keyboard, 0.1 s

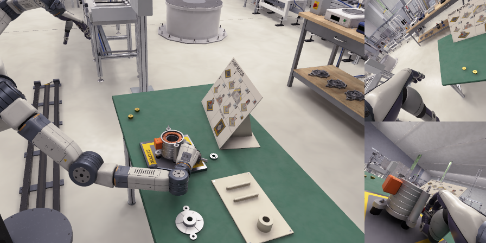R 46 803 947, 7 68 73, 26 -72 65, 1, tips 17 35 105, 18 58 108, 7 44 66, -10 41 58, -22 40 53. L -466 489 1369, 0 100 0, -71 0 -70, 96, tips 15 12 123, 21 -106 124, 4 -106 125, -13 -107 122, -28 -104 102. Camera 1714, 2 56 83, 100 -4 0

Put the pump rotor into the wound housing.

R> d1 r1 e1 x1 middle 0 0 -1 little 0 0 -1
